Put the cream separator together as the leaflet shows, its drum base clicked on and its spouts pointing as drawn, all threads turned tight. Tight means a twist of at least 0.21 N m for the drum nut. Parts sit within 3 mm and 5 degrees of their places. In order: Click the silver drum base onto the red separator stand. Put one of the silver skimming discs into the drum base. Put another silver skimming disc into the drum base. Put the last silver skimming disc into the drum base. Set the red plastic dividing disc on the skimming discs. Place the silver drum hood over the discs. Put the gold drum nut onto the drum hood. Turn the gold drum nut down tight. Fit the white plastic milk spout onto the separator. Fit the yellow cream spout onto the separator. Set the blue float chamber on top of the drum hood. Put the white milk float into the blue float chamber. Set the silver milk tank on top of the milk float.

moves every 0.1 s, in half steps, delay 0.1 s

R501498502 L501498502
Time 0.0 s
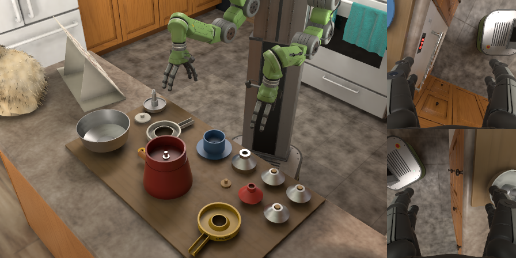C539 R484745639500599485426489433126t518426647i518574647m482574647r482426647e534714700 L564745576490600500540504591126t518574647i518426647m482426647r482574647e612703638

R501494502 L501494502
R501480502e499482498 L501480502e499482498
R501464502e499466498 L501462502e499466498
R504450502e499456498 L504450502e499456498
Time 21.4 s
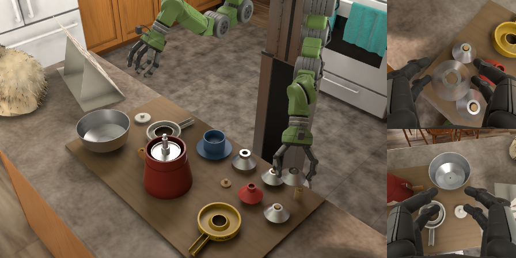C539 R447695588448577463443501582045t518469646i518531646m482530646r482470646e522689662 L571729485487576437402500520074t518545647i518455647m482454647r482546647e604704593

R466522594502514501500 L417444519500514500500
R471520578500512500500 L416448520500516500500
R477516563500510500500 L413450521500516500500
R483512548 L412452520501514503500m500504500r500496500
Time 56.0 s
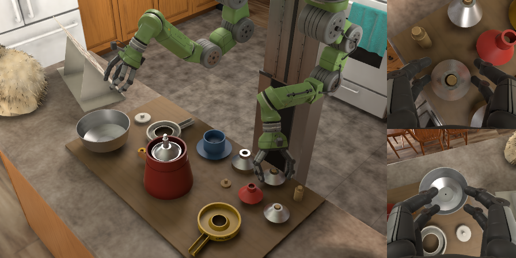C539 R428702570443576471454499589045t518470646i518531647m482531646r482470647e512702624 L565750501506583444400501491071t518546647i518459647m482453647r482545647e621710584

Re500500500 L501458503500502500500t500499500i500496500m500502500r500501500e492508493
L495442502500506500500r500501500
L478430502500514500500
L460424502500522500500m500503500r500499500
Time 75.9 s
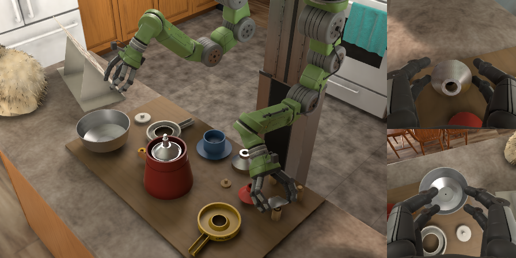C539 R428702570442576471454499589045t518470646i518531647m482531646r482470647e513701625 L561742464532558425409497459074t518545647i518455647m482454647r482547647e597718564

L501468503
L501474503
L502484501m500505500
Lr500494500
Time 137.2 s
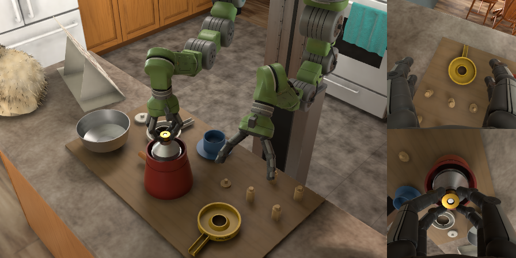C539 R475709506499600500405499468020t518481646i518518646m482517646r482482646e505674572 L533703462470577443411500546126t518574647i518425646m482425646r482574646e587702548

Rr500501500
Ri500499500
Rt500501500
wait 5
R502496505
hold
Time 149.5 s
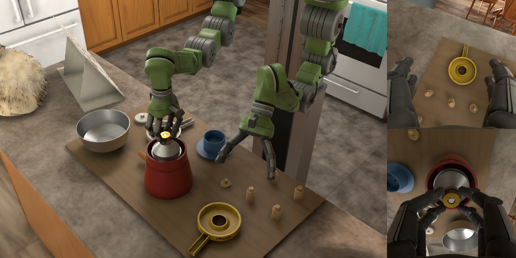C539 R476708506500600500441500419022t518481647i518519646m482519647r482481646e505672573 L533703462470577443411500546126t518574647i518425646m482425646r482574646e587702547

R501498503498400499500
R502498505498400499500
R500498504500402500500
R500498504500402500500
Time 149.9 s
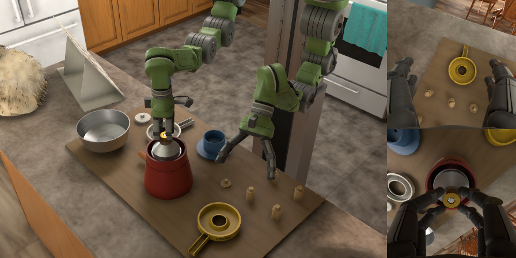C539 R476708506500600500503500400022t518481647i518519646m482519647r482481646e505670574 L533703462470577443411500546126t518574647i518425646m482425646r482574646e587702547

R502498504500402500500
R502498504500402500500t500503500i500498500m500497500r500502500
R501498503500402500500t500505500i500496500m500495500r500505500
R500498504500408500500t500505500i500496500m500495500
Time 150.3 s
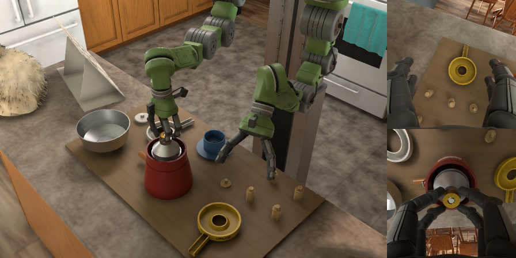C539 R476708506501600500577500436018t518483647i518518646m482517647r482482646e506665575 L533703462470577443411500546126t518574647i518425646m482425646r482574646e587702547

R500498504500444500500t500505500i500496500m500495500r500505500e500474504 Le498502499
R500498504500480500500t500505500i500496500m500495500r500505500
Rt500501500i500496500m500499500r500505500
Rt500499500i500495500r500505500
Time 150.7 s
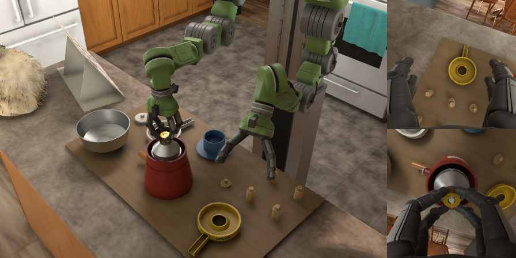C539 R476708506501600501591500458011t518487647i518514647m482513647r482487647e506661576 L533703462470577443411500546126t518574647i518425646m482425646r482574646e587703547

R501498503500506500500t500504498i500496498m500493497r500504498
R501498503500524500500t500510496i500489495m500485494r500511495
R500498504499544502500t500515494i500483492m500479491r500518491
R502498505499554502500t500515494i500482492m500481491r500518491
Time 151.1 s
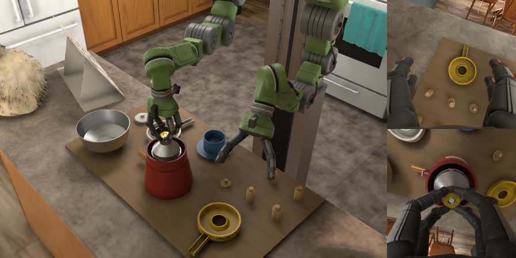C539 R476709506500600501582500443005t519490646i518511646m482509646r482491646e506663575 L533703462470577443411500546126t518574647i518425646m482425646r482574646e587703547

R502498504498556499500i500483492
R500496504498554499500t499510495
R500496504500554500500t499510495
R500496504500554500500
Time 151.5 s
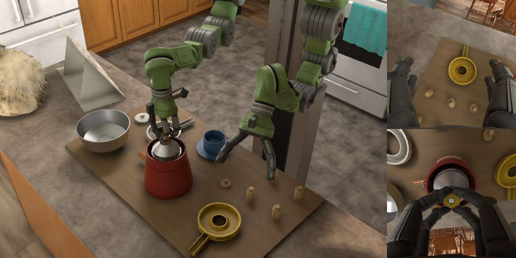C539 R476709506500600500551500414002t520492645i518510645m482509645r482491645e506666575 L533703462470577443411500546126t518574647i518425646m482425646r482574646e587703547

R500496504500554500500
R500496504500554500500
R500496504500554500500
R500496504500554500500e499502497 Le499502497
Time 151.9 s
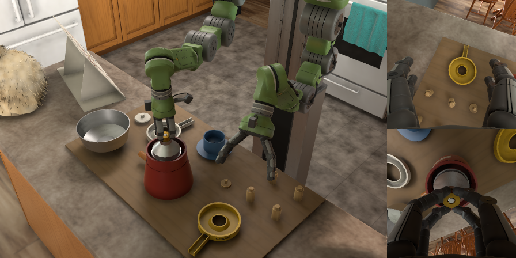C539 R476709506500600500517500402002t520492645i518510645m482508645r482491645e505668575 L533703462470577443411500546126t518574647i518425646m482425646r482574646e587703547

R501496503500556500500e498496499
R501496503500554500500
R500496504500554500500e498498499 Le498502499
R500496504499554502500
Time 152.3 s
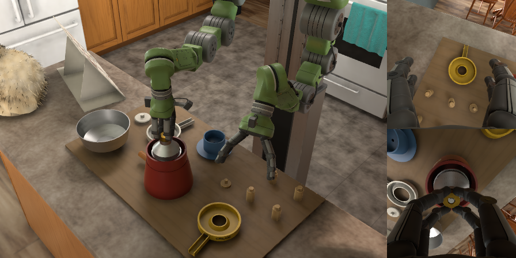C539 R476709506500600500471500404002t520492645i518510645m482508645r482491645e505668574 L533703462470577443411500546126t518574647i518425646m482425646r482574646e587703547

R500496504499556502500
R500496504500556500500
R501496503500554500500
R501496503500554500500
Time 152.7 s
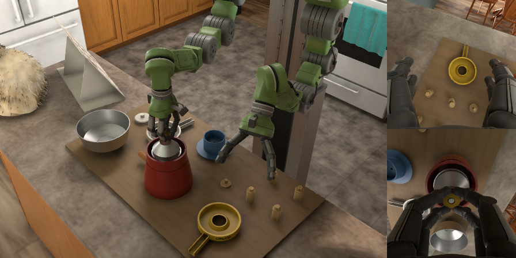C539 R476709506500600500438500421001t520492645i518510645m482508645r482491646e505670574 L533703462470577443411500546126t518574647i518425646m482425646r482574646e587703547

R501496503498554499500
R500496504497554501500
R501496503499550502500
R501496503500532500500
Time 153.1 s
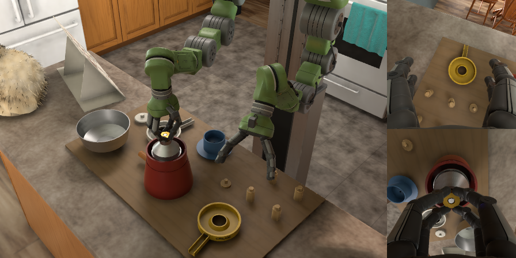C539 R476709506500600500410499456001t520492645i518509645m482508645r482491645e505673573 L533703462470577443411500546126t518574647i518425646m482425646r482574646e587703547

hold
R501496503500502500500
hold
Ri500486493
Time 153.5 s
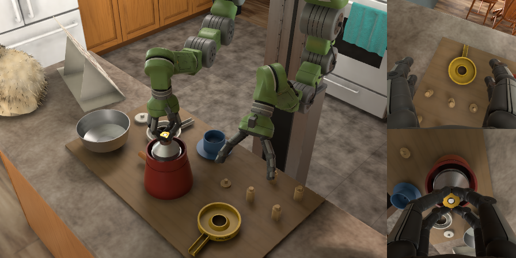C539 R476709506500600500408500461001t520492645i518509645m482508645r482491646e505673573 L533703462470577443411500546126t518574647i518425646m482425646r482574646e587703547

Rt499505497i500491496m500490495r500510495
Rt499496500i500501499m500502499r500499499
Rt499490501i500509501m500510501r500491501
Rt499490501i500510501m500511501r500491501
R502496504t499491501i500510502m500511502r500491501
Rt499496501i500505501m500505501
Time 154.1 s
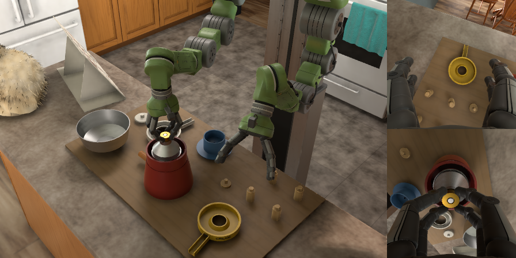C539 R475708506500600500408500461016t519484646i518515646m482515646r482484646e505673573 L533703462470577443411500546126t518574647i518425646m482425646r482574646e587703547

Rt500499500i500501500r500499500
Rt500501500i500499500m500499500
hold
hold
R502498505500458500500
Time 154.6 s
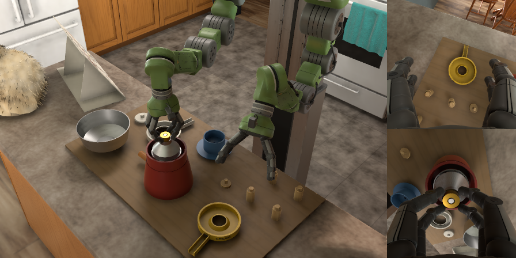C539 R476708506500600500408500461022t518481646i518519646m482519647r482480647e505673573 L533703462470577443411500546126t518574647i518425646m482425646r482574646e587703547

R502498505500416500500
R502498505500402500500
R500498504500402500500
R500498504500402500500
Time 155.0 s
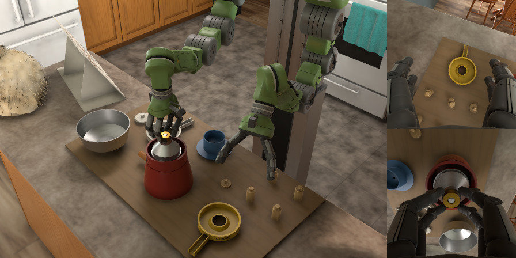C539 R476708506500600500438500422022t518481646i518519646m482519647r482480647e505671574 L533703462470577443411500546126t518574647i518425646m482425646r482574646e587703547

R500498504500402500500
R501498503500402500500
R501498503500402500500
R502498504500400500500
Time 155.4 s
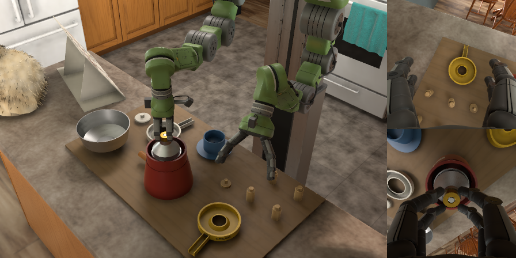C539 R476708506500600500517500401022t518481646i518519646m482519647r482481647e506666575 L533703462470577443411500546126t518574647i518425646m482425646r482574646e587703547

R502498505500402500500t500503500i500497500m500497500r500503500
R500498504500402500500t500505500i500495500m500495500r500505500
R500498504500408500500
R501498503500444500500t500505500i500495500m500495500r500505500
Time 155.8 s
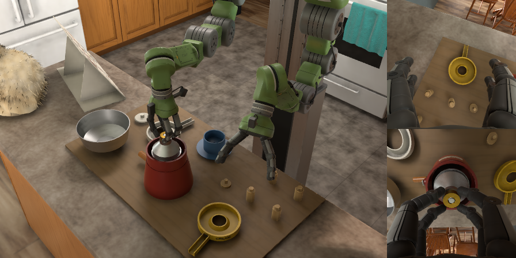C539 R476708506500600500574500432018t518483646i518517647m482517647r482483647e506664576 L533703462470577443411500546126t518574647i518425646m482425646r482574646e587703547

R501498503500480500500t500505500i500495500m500495500r500505500
Rt500505500i500495500m500495500r500505500
Rt500499500i500500499m500500499r500505500
R500500504500506500500t500504498i500494498m500494498r500505498
